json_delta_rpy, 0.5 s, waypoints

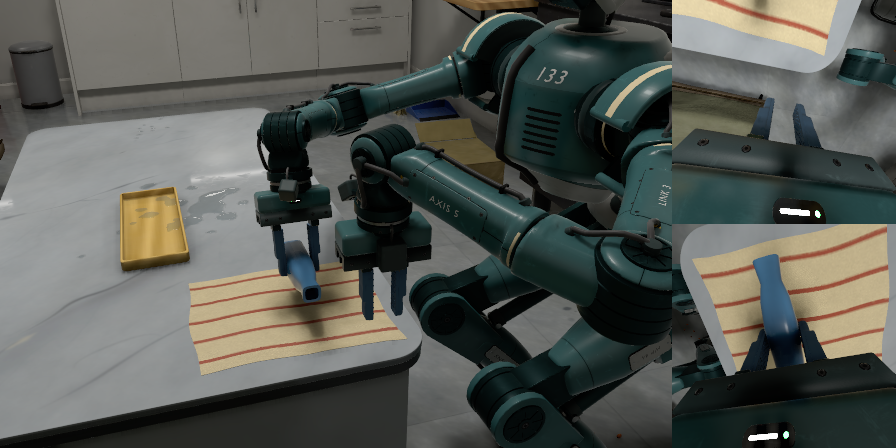R 491 6 72, 0 26 -97, 100 4 1, 40. L 419 211 113, 0 0 -100, -100 0 0, 28. Base. Camera 638 896 589, -20 -87 -44, -97 24 -2

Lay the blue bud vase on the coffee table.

{"right": {"position": {"x": 4.7, "y": -3.0, "z": -48.3}, "rotation": {"roll": -0.2, "pitch": 0.5, "yaw": 0.0}, "grip": 0.51}, "left": {"position": {"x": 0.0, "y": 0.1, "z": 0.1}}, "base": {"forward": 0.0, "left": -0.1, "turn_left": 0.0}}
